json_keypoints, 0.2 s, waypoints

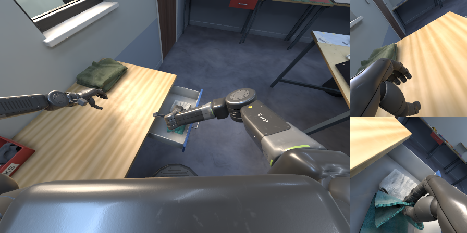R 482 -22 750, 18 -5 -98, 94 -30 19, 0, tips 12 37 125, 21 51 126, 5 52 126, -13 47 122, -27 49 109. L 496 407 888, 14 -16 -98, -96 20 -17, 52, tips 15 -13 124, 21 -80 125, 4 -80 125, -13 -80 121, -27 -83 109. Base. Head -1 58. Camera 65 1 1425, 52 -2 -85, -3 -100 0
{"right": {"points": [461.0, -15.5, 868.1, 473.1, -19.0, 748.3, 491.8, -24.9, 752.0], "thumb": [12.2, 37.4, 125.3], "index": [21.1, 51.0, 125.9], "middle": [5.2, 52.4, 126.1], "ring": [-12.5, 47.0, 121.9], "little": [-27.2, 48.9, 109.1]}, "left": {"points": [478.9, 426.3, 1005.1, 461.3, 414.7, 881.6, 530.6, 400.1, 894.1], "thumb": [15.5, -12.9, 124.0], "index": [21.1, -79.6, 125.0], "middle": [4.1, -80.0, 125.1], "ring": [-12.6, -80.5, 121.2], "little": [-27.4, -82.6, 109.3]}, "base": [0.0, 0.0, 0.000], "head": [-0.026, 1.015]}

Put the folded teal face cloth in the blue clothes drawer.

{"right": {"points": [449.3, -12.6, 863.4, 460.3, -15.8, 743.6, 479.0, -21.7, 747.1], "thumb": [20.3, 77.0, 104.7], "index": [18.9, 29.4, 116.3], "middle": [5.0, 40.3, 119.9], "ring": [-12.5, 47.5, 121.8], "little": [-27.1, 49.3, 109.5]}, "left": {"points": [478.9, 426.1, 1005.2, 461.1, 414.5, 881.6, 530.9, 399.9, 894.1], "thumb": [15.2, -12.7, 124.0], "index": [21.0, -79.8, 125.0], "middle": [4.2, -80.0, 125.1], "ring": [-12.6, -80.7, 121.2], "little": [-27.4, -82.8, 109.3]}, "base": [0.1, 0.0, 0.000]}
